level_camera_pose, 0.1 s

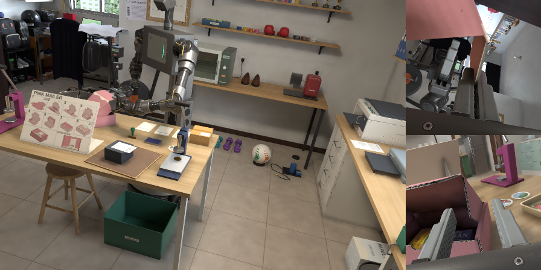R -627 777 2174, -63 -6 -78, -78 2 63, 44. L -511 736 2000, -71 1 71, -8 -99 -7, 2. Base. Camera 914, 5 42 90, 99 -13 0
R343694794437494422422502563044 L372684750429501571492401493002 B500500500

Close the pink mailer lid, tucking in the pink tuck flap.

R343689797465497406407489535084 L372687750430499571512401510000
